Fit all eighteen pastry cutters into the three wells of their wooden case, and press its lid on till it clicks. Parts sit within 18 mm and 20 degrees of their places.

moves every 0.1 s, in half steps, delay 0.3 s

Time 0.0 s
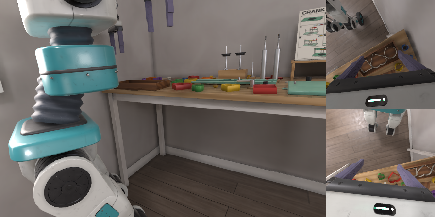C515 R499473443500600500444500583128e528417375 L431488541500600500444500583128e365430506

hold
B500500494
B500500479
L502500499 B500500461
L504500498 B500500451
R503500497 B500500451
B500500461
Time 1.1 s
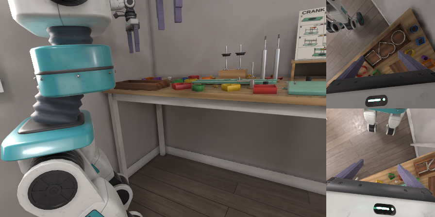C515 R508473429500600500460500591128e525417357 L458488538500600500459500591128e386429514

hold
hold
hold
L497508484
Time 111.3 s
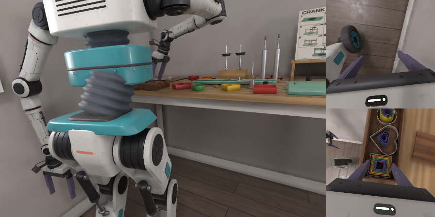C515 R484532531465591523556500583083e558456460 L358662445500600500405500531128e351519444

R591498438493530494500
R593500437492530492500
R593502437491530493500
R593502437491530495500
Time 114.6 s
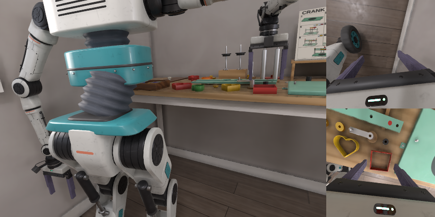C515 R607530444500600500590500457103e585460373 L358661445500600500405500531128e351519444

R500528500
R500528500
R500526500
R500518500
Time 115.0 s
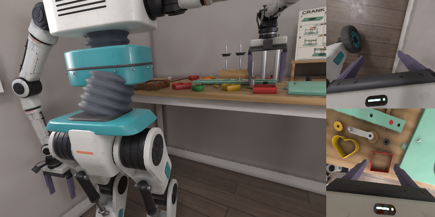C515 R607534445500600500590500457103e585459373 L358661445500600500405500531128e351519444

R500512500
R500506500
hold
hold
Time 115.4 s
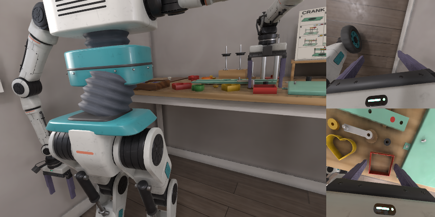C515 R607539445500600500590500457103e585459374 L358661445500600500405500531128e351519444

R500500500501502502477
hold
R500502500500500500500
hold
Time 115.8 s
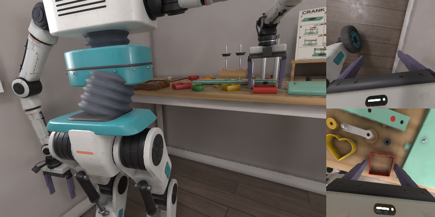C515 R607540445500600500590500457103e585459374 L358661445500600500405500531128e351519444

R500500500
hold
hold
hold
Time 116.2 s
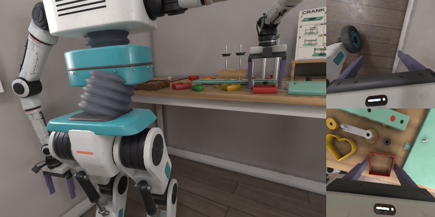C515 R607540445500600500590500456091e585459374 L358661445500600500405500531128e351519444

hold
R500500500500500500496
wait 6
R500482500
R498460501
R490440507500494500500
R477428516500486500500
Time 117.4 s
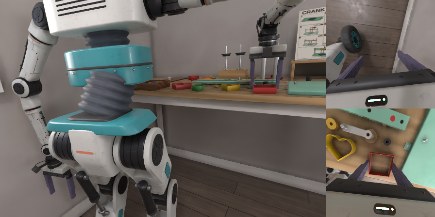C515 R607540445500600500590500457083e585459374 L358661445500600500405500531128e351519444

R455432532500480500500
R433448548498476501500
R422468557498474501500
R416484559498474501500
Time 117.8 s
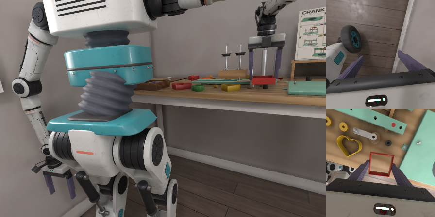C515 R605528447500600501592500461083e585459373 L358661445500600500405500531128e351519444

R415494560501472502500
R415498560501472502500e507474562
R415500560501472502500e505470569
R415500562503472501500e500472578
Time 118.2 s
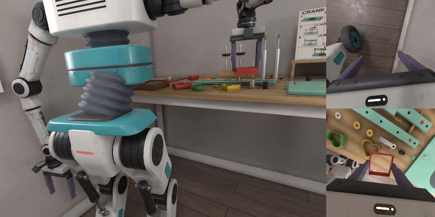C515 R588520458501600499598499479083e588455383 L358661445500600500405500531128e351519444

R412502559501472502500
R415500560500472500500
R415500560501472502500
R415498560501472502500
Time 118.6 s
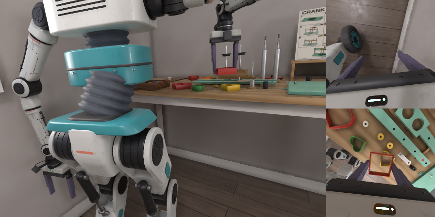C515 R572520470500600500600500498083e589449399 L358661445500600500405500531128e352519444

R415500560503472501500e472482588
R415500562503472501500e464480589
R415498562503472501500
R415500560500472500500
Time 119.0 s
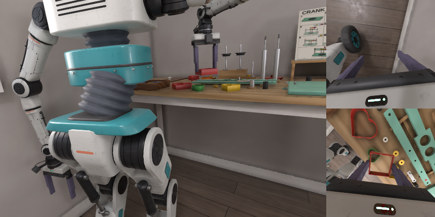C515 R550520484500600499597500523083e586445419 L358661445500600500405500531128e352519444

R413500561500472500500
R413500561503472501500
R415500560503472501500
R417500561503472501500
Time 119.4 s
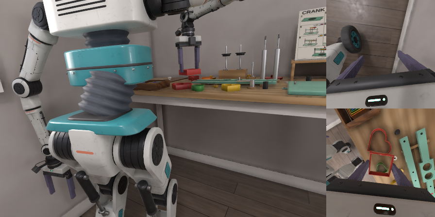C515 R531520498500600499590500543083e576442439 L358661445500600500405500531128e352519444

R415500562501472502500e425500564
R415500560502472499500
R416502559502472499500
R420506558503474501500
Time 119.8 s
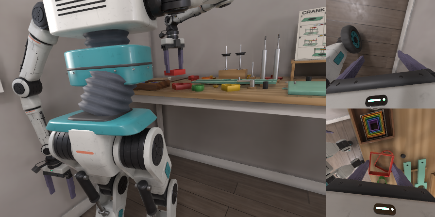C515 R515520510500600500581500559083e562443456 L358661445500600500405500531128e352519444

R432512550503478501500
R445518540503482501500
R465522526503488501500
R482522514502492499500
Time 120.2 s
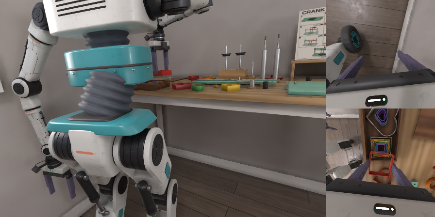C515 R494521524500600499564500577083e543445468 L358661445500600500405500531128e351519444

R496518506
R499510503
hold
hold
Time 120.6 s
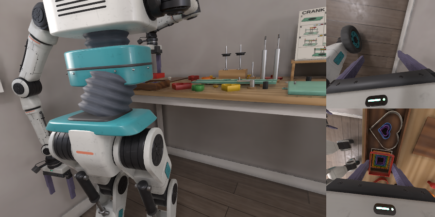C515 R485525530500600500556500583083e533449473 L358661445500600500405500531128e351519444

R500514500
R500528500
R498528501
R500520500
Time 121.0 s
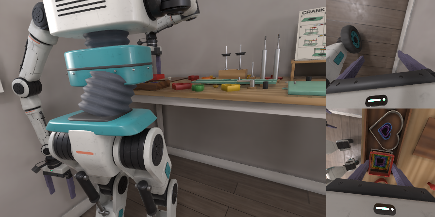C515 R485526531500600500556500583083e532449473 L358661445500600500405500531128e351519444

R500518500
R500520500
R500520500
R500518500
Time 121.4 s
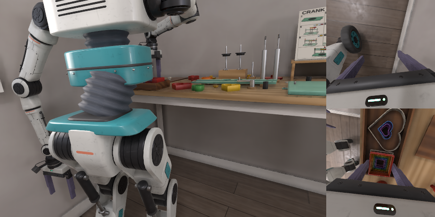C515 R485532531500600500556500583083e532452473 L358662445500600500405500531128e351519444

R500516500
R500512500
R500506500
R500502500500502500507
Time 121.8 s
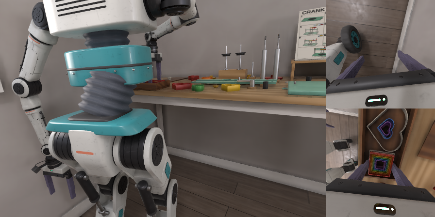C515 R485536531500600500556500583083e531454473 L358661445500600500405500531128e351519444

hold
hold
hold
hold
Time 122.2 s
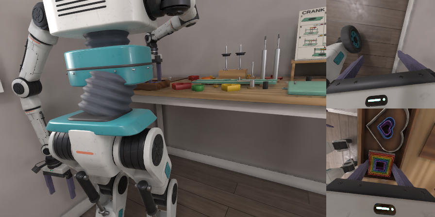C515 R485538531500600500556500583085e531455474 L358661445500600500405500531128e351519444

R500500500500500500507
hold
hold
R500500500500500500510
R500500500500500500508
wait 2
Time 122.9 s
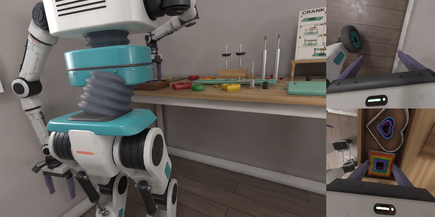C515 R485538531500600500556500583095e531455474 L358661445500600500405500531128e351519444

R500492500
R500476500
R508456494501490502497
R522442484501474502500
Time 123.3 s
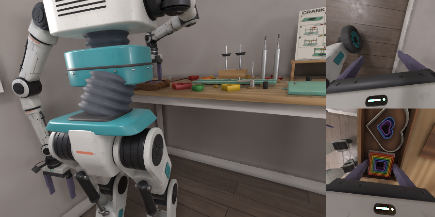C515 R485537531500600500556500583093e531455474 L358661445500600500405500531128e351519444

R540446470502460504497
R555464455500448506500
R568482445499440509497
R572492444499438509500
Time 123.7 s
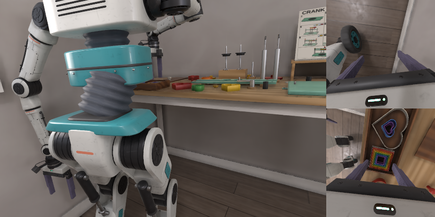C515 R488527528499600501545499589087e536451472 L358662445500600500405500531128e351519444

R571498442499438507497
R571502442499438507500e570502444
R571502442497438508500
R572500439494438507500
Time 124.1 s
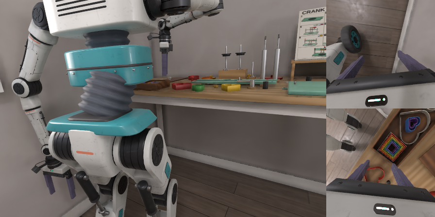C515 R501523518493600501508499600084e555448462 L358661445500600500405500531128e351519444

R572502439494436507500
R573502441494436507500
R571502442493438505500
R571504442493440505500
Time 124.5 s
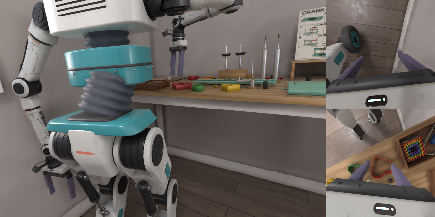C515 R518523504488599494455500589081e570450449 L358662445500600500405500531128e351519444

R564508447493446503500
R555514455494454502500
R541518468494464502500
R526520480496476500500
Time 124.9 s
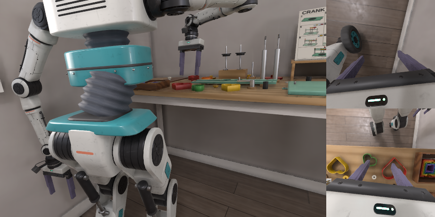C515 R534524491488598485420499560081e579452437 L358662445500600500405500531128e351519444

R513518490497488499500
R505512496
R500506500
hold
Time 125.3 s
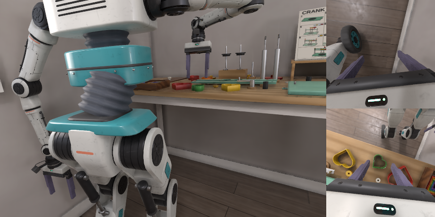C515 R542528485491597479408500539081e582454432 L358661445500600500405500531128e351519444

hold
hold
R498510501e499498503
R498520501500498500500e499500503
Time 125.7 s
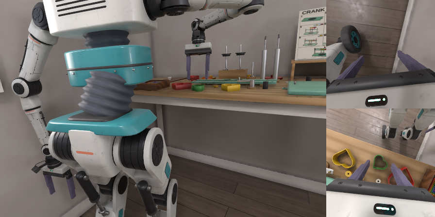C515 R542529485491597479408500539081e582455432 L358661445500600500405500531128e351519444

R499526503
R500528500
R500528500
R500526500
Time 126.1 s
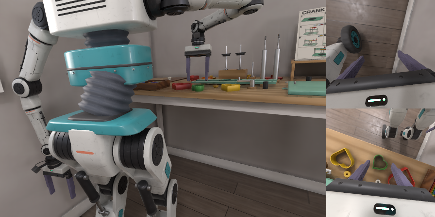C515 R542531485492597479408500538081e581455432 L358661445500600500405500531128e352519444

R500520500
R500514500
hold
hold
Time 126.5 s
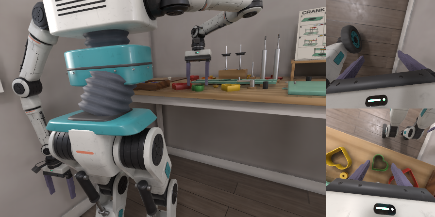C515 R542538485492597479408500538081e581457433 L358662445500600500405500531128e352519444

R500500500500500500476
hold
hold
hold
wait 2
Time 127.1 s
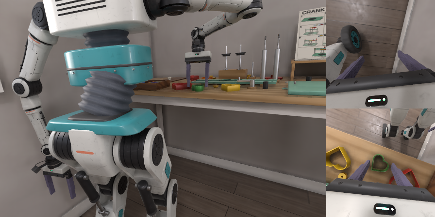C515 R542539485491597479408500538081e581458433 L358661445500600500405500531128e352519444

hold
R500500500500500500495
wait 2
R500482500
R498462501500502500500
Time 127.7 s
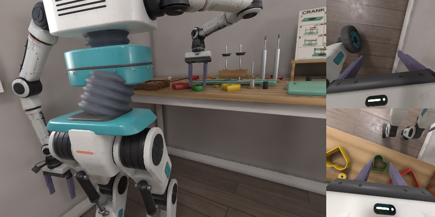C515 R542539485491597479408500538061e581458433 L358661445500600500405500531128e352519444

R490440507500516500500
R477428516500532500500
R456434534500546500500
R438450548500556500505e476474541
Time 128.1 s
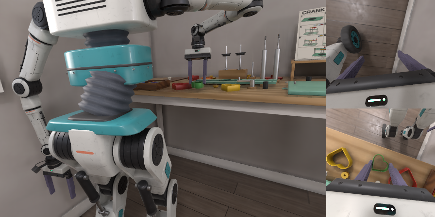C515 R541534485491597479408500540061e581457433 L358661445500600500405500531128e352519444

R428468555498562501500
R424482556500564500500
R425492558503564501505
R425498558503566501500
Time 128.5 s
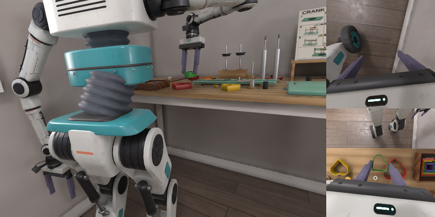C515 R531521493485598484429501571061e578451437 L358662445500600500405500531128e351519444

R425500558501566502500
R425500560501564502500
R427500559502564499500e457486542
R429500558502564499500e453482542
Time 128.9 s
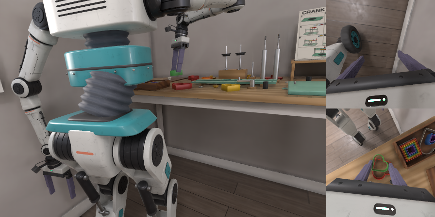C515 R514519506479598493472501596061e571450447 L358661445500600500405500531128e351519444

R429500558503564501500
R429500558503566501500
R429500558502566499500
R429498558500564500500
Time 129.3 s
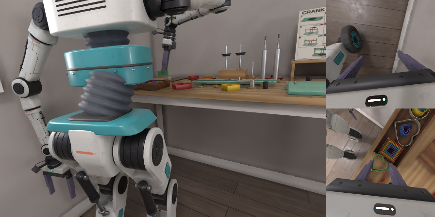C515 R500519517478598502514501599060e561447457 L358661445500600500405500531128e351519444

R429500558503564501500
R431500557503564501500
R432502555502564499500
R436506553502560499500
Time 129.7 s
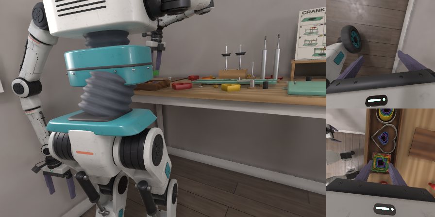C515 R484519530482598512559501580060e546445467 L358661445500600500405500531128e351519444

R443514546502552499500
R455518537503544501500
R472522525503532501500
R487524514502520499500
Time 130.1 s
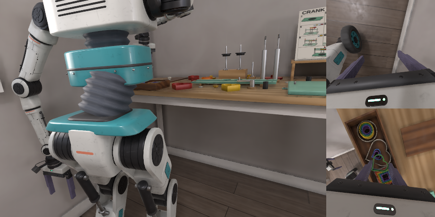C515 R467520543491598520592500540060e526445474 L358662445500600500405500531128e351519444

R494518507
R498510501500502500500
hold
hold
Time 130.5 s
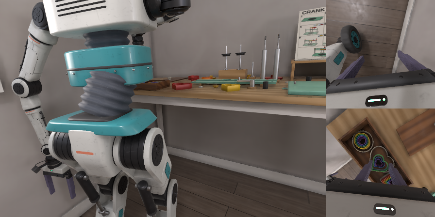C515 R461525548496597522598500519060e512449476 L358661445500600500405500531128e351519444

R500500500
hold
R500502500
R500514500500498500500
R500526500
R500524500
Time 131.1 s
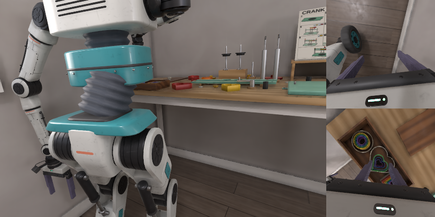C515 R461526548496597522598500519060e512450476 L358661445500600500405500531128e351519444

R500518500
R500518500
R500520500
R500520500
